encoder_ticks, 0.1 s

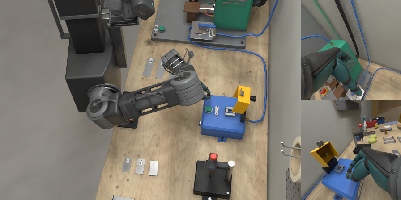R joints 113 4 -120 116 -104 108 38, 460 -66 156, 75 -5 -66, -7 -100 0, 4, tips 16 32 124, 16 58 125, 6 44 65, -10 42 57. L joints -27 136 51 100 93 -84 87, 557 290 426, 11 -7 -99, -73 -68 -4, 96, tips 15 12 123, 21 -106 124, 4 -106 125, -13 -107 122. Torso joints 379. Base. Camera 253 -997 1537, -3 56 -83, 100 -4 -6
3338,2092,683,3371,866,3279,2477,4,16,32,124,16,58,125,6,44,65,-10,42,57,1737,3593,2624,3180,3105,1088,3041,96,15,12,123,21,-106,124,4,-106,125,-13,-107,122,379,0,0,2048

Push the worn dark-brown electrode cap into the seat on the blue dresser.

3339,2093,682,3372,865,3279,2477,0,17,39,122,16,52,123,6,44,65,-10,41,58,1736,3594,2624,3180,3104,1088,3042,96,15,12,123,21,-106,124,4,-106,125,-13,-107,122,379,-1,0,2048
